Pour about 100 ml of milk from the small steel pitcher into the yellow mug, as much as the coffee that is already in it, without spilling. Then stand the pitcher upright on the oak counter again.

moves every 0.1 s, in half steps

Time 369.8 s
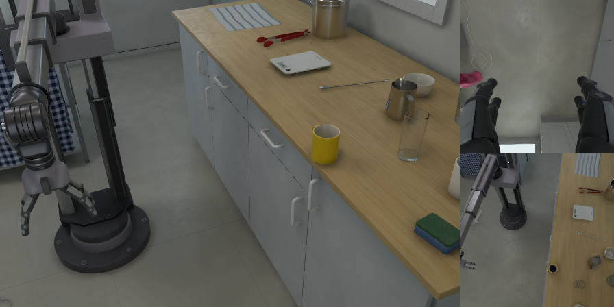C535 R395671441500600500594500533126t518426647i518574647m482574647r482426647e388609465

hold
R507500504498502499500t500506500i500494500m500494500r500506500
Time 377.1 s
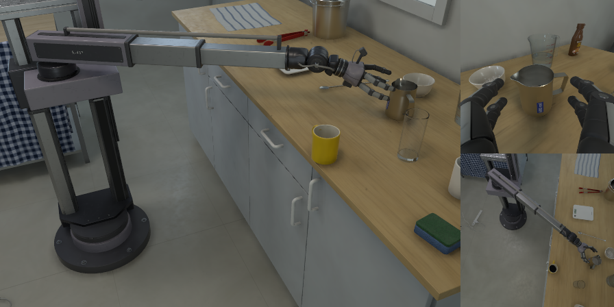C535 R627672588592532479478500402108t518438647i518562647m482562647r482438646e546651607

R500550500e500544500
R500548500e500542500
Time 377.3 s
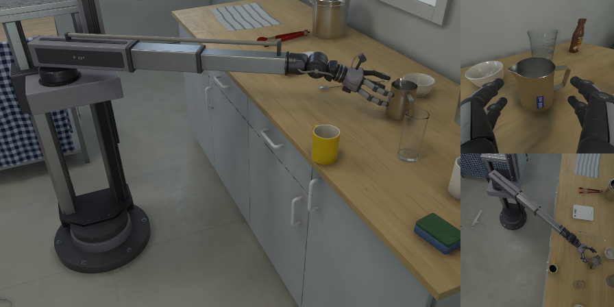C535 R627677588592532479478500402108t518438647i518562647m482562647r482438646e546656607

R500542500e498542499
R500532500e497540501
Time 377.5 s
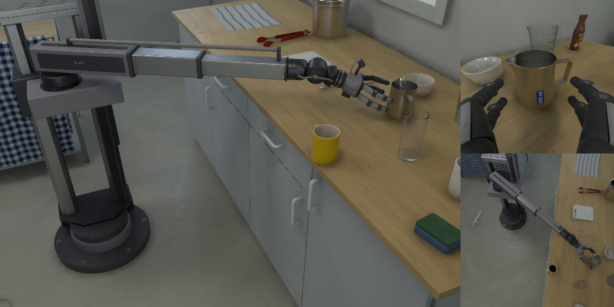C535 R627681588593532479478500402108t518438647i518562647m482562647r482438646e546661607

R500520500e498524499
R498508499e500510500
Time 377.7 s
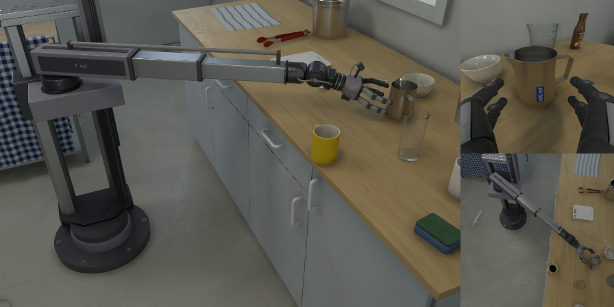C535 R627683588593531479478500402108t518438647i518562647m482562647r482438646e546664607

hold
hold
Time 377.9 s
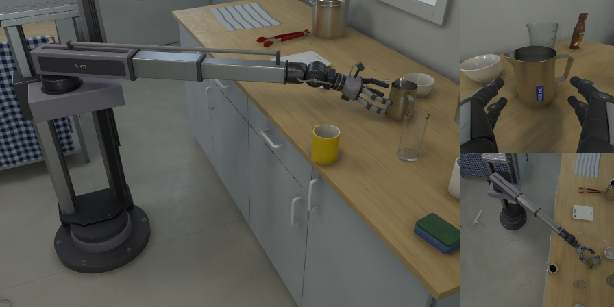C535 R627683588593531479478500402108t518438647i518562647m482562647r482438646e546664607

hold
R510500499t500503500i500499500m500499500r500502500
R518500496t500502500
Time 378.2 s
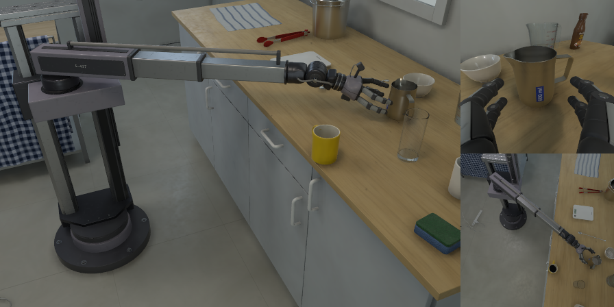C535 R628683588593531479478500402107t518438647i518562647m482562647r482438646e546664606

R530502496t500511501i500486502m500486502r500515502
R539500496t500501500i500499500m500499500r500503500
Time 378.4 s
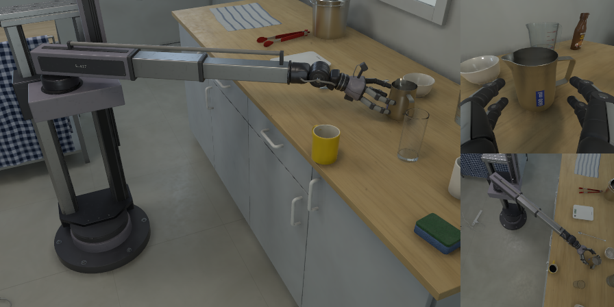C535 R631683587593531479478500402101t518442647i518559647m482559647r482442647e549664606

R542500493t500504501i500492501m500492501r500509501
R541500492t500495499i500503498m500503498r500496499
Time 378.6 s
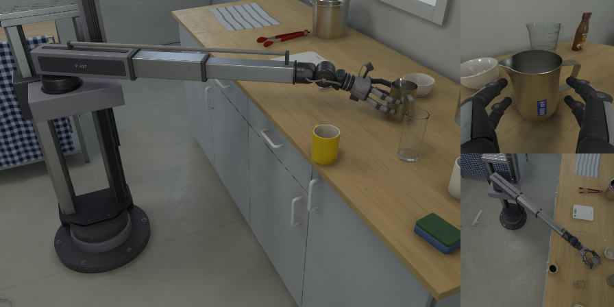C535 R635683586593531479478500402096t518443647i518556648m482556648r482446647e554664605

R532500495t500503500i500493500m500493500r500506500
R523500499t500498499i500504499m500504499r500495499
